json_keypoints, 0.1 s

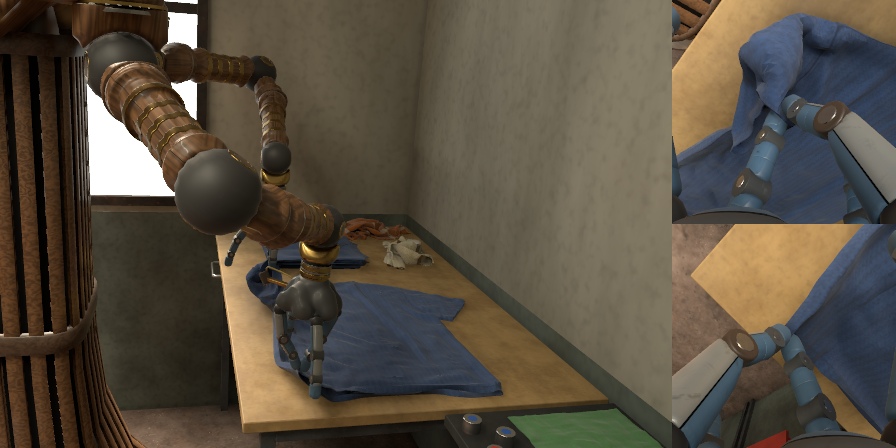R 416 -322 887, -11 0 -99, 99 7 -11, 0, tips 0 -5 179, 116 0 177, -2 10 184, -116 0 177. L 429 169 930, 0 0 -100, 0 100 0, 0, tips 0 11 182, 115 0 177, 0 -7 183, -116 0 177. Base. Camera 177 -1440 1484, 25 93 -26, 97 -24 7
{"right": {"points": [429.3, -321.6, 1006.7, 406.1, -322.2, 888.6, 425.9, -320.9, 886.4], "thumb": [0.0, -4.9, 179.4], "index": [115.6, 0.0, 177.3], "middle": [-1.8, 9.8, 183.7], "ring": [-116.1, 0.0, 176.9]}, "left": {"points": [428.8, 169.2, 1050.1, 428.8, 179.3, 930.1, 428.8, 159.3, 930.0], "thumb": [0.0, 10.5, 181.9], "index": [115.4, 0.0, 176.7], "middle": [0.1, -7.3, 182.6], "ring": [-115.6, 0.0, 177.3]}, "base": [0.0, 0.0, 0.000]}

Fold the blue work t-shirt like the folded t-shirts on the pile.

{"right": {"points": [441.3, -322.8, 1014.6, 416.1, -323.3, 896.9, 435.9, -321.9, 894.3], "thumb": [0.0, 5.6, 173.0], "index": [115.5, 0.0, 177.3], "middle": [0.1, -11.4, 172.7], "ring": [-116.1, 0.0, 177.1]}, "left": {"points": [435.8, 168.7, 1069.4, 435.7, 178.7, 949.4, 435.6, 158.7, 949.4], "thumb": [0.0, -4.6, 173.4], "index": [115.5, 0.0, 176.5], "middle": [0.1, 12.0, 172.9], "ring": [-115.5, 0.0, 177.3]}, "base": [0.0, 0.0, 0.001]}
